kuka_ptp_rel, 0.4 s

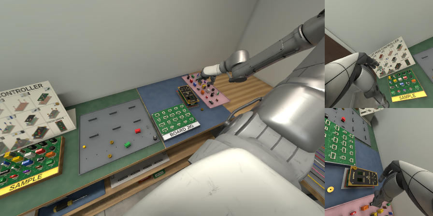R joints 8 122 -63 113 57 15 12, 428 -657 172, 21 -25 -95, 84 55 4, 14, tips 16 29 123, 18 72 124, 7 47 80, -11 43 71. L joints 52 73 -16 126 73 -100 54, 579 344 417, 0 0 -100, -100 0 0, 104, tips 9 10 133, 25 -112 135, 6 -113 135, -11 -113 131. Torso joints 822. Base. Head -39 48. Camera 115 -51 638, 51 -42 -75, -63 -77 0

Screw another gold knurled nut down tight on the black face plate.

R: PTP_REL {A1 -7.63, A2 -0.38, A3 0.74, A4 -4.20, A5 -21.41, A6 11.61, A7 23.77}
R: GRIP(14.1)
L: PTP_REL {A1 -0.09, A2 -0.04, A3 -0.05, A4 0.04, A5 -0.11, A6 0.06, A7 0.02}
SET_torso({t1 0.9})
